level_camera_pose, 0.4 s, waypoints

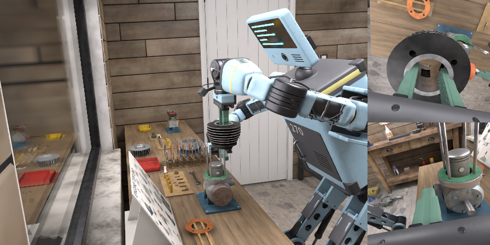R 164 514 1462, 17 18 -97, -99 0 -17, 0. L 132 300 1212, -1 100 2, -17 -2 99, 34. Base. Camera 672, -1 23 97, 100 6 0
R541629615517518403401500483000 L533575553499600502483498599034 B500500500

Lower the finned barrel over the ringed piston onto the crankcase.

R541628616517518403401500483000 L532574561499600502483498598060
